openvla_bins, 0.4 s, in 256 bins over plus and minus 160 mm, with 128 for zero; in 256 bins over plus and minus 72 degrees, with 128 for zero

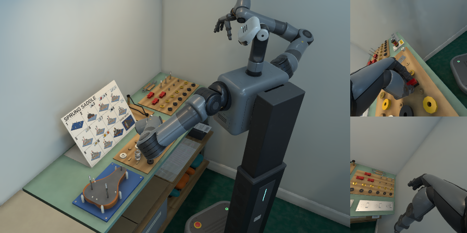R 273 -468 1892, -3 79 62, -54 -53 65, 96, tips 17 -13 122, 29 106 123, 6 107 125, -18 107 121. L -97 154 1836, -3 79 62, -50 53 -69, 7, tips 16 -35 123, 24 -58 125, 6 -58 124, -13 -40 64. Base. Camera 1287, 3 -79 -62

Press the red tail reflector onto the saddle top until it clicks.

128 128 128 128 128 128 255 128 128 128 128 128 128 128 128 128 128 128 128 128 128 128 128 128 128 0 128 126 127 127 130 127 128 129 127 128 128 124 128 128 128
